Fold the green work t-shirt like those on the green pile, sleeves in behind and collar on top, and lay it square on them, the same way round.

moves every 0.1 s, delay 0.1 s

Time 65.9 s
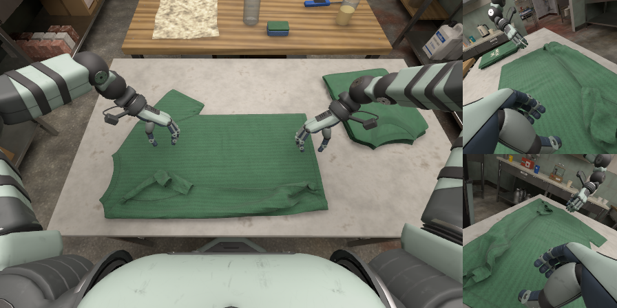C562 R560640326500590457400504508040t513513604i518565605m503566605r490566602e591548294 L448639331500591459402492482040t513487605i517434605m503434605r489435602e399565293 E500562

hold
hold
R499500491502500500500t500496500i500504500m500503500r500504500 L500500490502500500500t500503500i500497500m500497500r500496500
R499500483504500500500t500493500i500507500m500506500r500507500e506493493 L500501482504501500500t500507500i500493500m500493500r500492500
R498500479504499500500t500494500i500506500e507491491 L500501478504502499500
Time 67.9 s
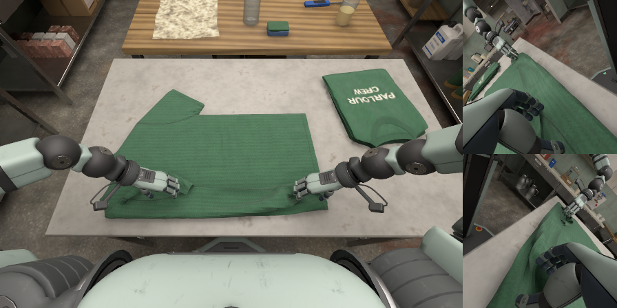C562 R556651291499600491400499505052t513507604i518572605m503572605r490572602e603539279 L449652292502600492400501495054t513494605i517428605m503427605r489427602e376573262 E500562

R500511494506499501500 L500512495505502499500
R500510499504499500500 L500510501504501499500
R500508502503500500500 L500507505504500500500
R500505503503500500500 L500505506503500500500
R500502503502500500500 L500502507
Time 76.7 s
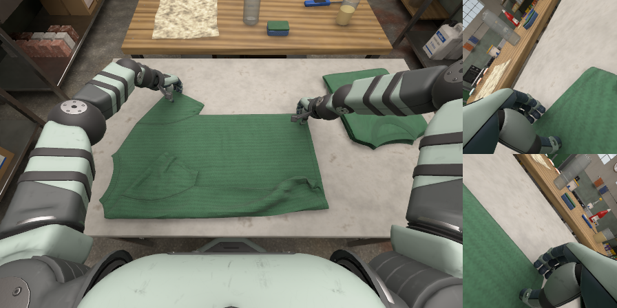C562 R563657369501600503500497600035t512515605i518564605m503563606r490564602e584556300 L445657395501600503457503410041t513487605i517434605m503434605r490433602e426584306 E500562

R499505499 L500504497
R500504499 L501504497
R500503499 L500503497
Rt501501500 L500502497
hold
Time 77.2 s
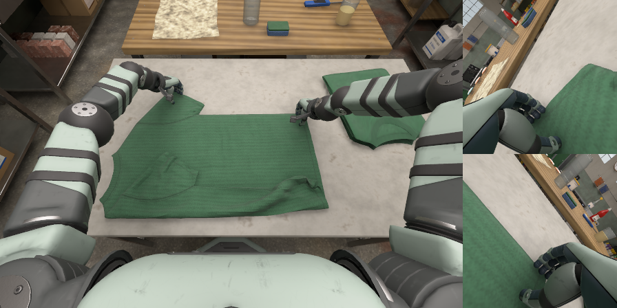C562 R563659369500600503500497600036t512515605i518564605m503563606r490564602e583557302 L445659395501600502457503410040t513487604i517434605m503434605r490433602e429586307 E500562

R500503499
hold
Rt501502500i500499501m500497500r500498500 Lt500499500i500502500m500502500r500502500
R500503498t501505500i500496500m500494500r500495500 L500502496t500496500i500505500m500505500r500505500
R500503497i500495500r500495500 L500501495
R500502496t501505500i500494500m500494500r500494500 L499501495t500496500i500505500m500505500r500505500
R500502496t501505500i500495500m500494500r500494500 L498501496t501496500i500505500m500505500r500505500
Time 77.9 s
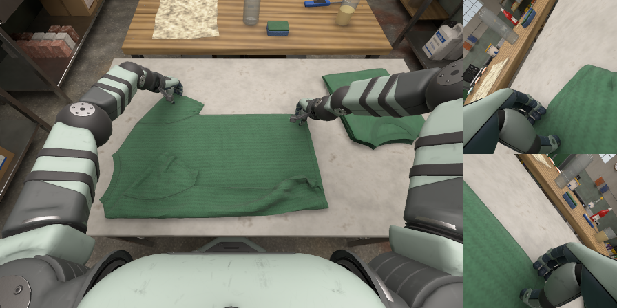C562 R563659369500600503500497600030t512516605i518560605m503558606r490560602e583557302 L445659395501600502457503410034t512485604i517438605m503438605r490437602e428586307 E500562

R500502496t501505500i500495500m500494500r500494500 L499501496t501496500i500505500m500505500r500505500
R500502496t501505500i500494500m500494500r500494500 L499501495t500496500i500505500m500505500r500505500
R500502496t501505500i500495500m500494500r500494500 L498501495t500496500i500505500m500505500r500505500
R500502496t501505500i500494500m500494500r500494500 L498501495t500496500i500505500m500505500r500505500
R500502496t501505500i500494500m500494500r500494500 L499501495t500496500i500505500m500505500r500505500
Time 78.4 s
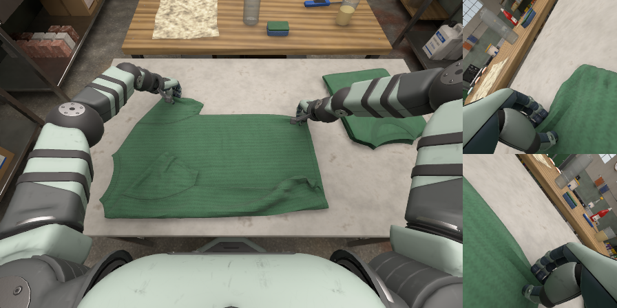C562 R563659368500600503500497600016t512522605i518552606m503550606r490551603e584557301 L444659393501600502457503410021t513479604i517445605m503445605r490444602e425585306 E500562

R500502496t500505500i500494500m500494500r500494500 L499501495t500496500i500506500m500505500r500505500
R500503496t500506500i500494500m500494500r500494500 L498501495t500496500i500506500m500505500r500505500
R500503496t500506500i500494499m500494499r500494499 Lt500496500i500506500m500505500r500505500
R501503496t501506500i500493499r500495499 L499502496t500496500i500506500m500505500r500505500
R501503496t501507499i500494498m501496499 L498502496t500496500i500506499m500505500r500505500
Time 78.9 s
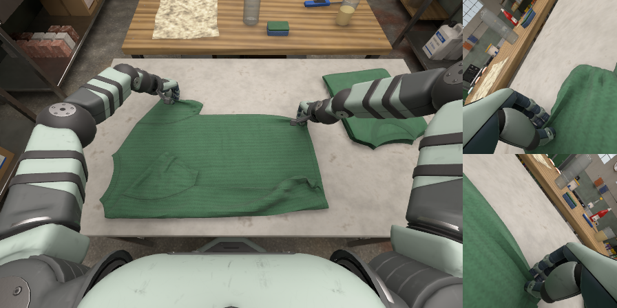C562 R563659367500600503500497600003t512528605i518544606m503541606r490542603e584556301 L444659392502600502457503410008t512473604i517453606m503452605r490452602e422584306 E500562

Rt501504499i500496499m501498499r500498500 L498502496t500495500i500507498m500505500r500506500
Rt502518494i499491497m501493497 Lt500495500i500507498m500505500r500506500
Rt504532485i497483492m501489494 Lt500495500m500505500r500505500
Rt506541475i497477487m502485491 Lt501491497m500503498
Rt506541475i496477487 Lt503475490i498514494m501508496
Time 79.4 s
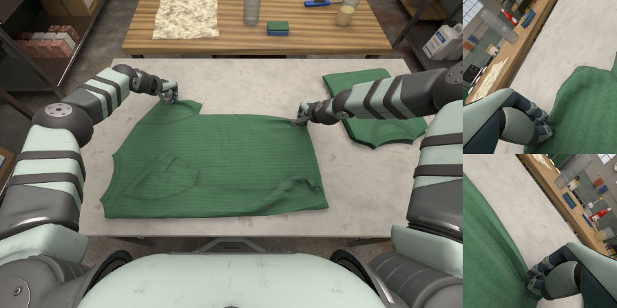C562 R563659366500600503500497600000t512530605i519541605m503541606r490538602e584556301 L443659392502600502457503410001t512471605i518458606m503458606r490460603e420584305 E500562

Lt505462479i497522488m501512493
L500502498500501501500t506459475i496524486m501514492
Lm501514492
hold
hold
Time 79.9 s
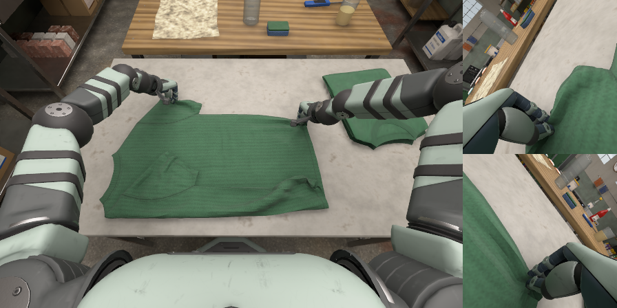C562 R563659366500600503500497600000t512531605i518542605m503541606r490538602e584556301 L443659392501600502456503410000t513469605i518457606m504458606r490461603e421584305 E500562

Li496525486
hold
R501501498 L500499498
R501499497500500500500 L500494497500499500500
R501496497 L500488496e493497497
R500492497501500500500i497476486 L500483495501499500500i496526485
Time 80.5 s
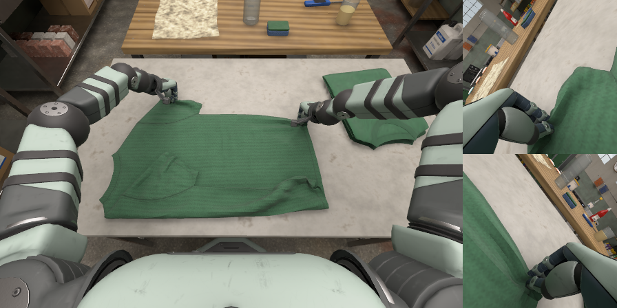C562 R563658365500600503500497600000t512531605i518542605m503540606r490538602e585556300 L443658391501600502457502410000t513468605i518457606m503460605r490461603e419583305 E500562

R500490496502500500500 L500481494502499501500
R500490495 L500480493502498501500
R500490496501500500500 L501479492
R500490496502500500500 L501479491501498500500
R500491495502500500500 L500478489502498500500
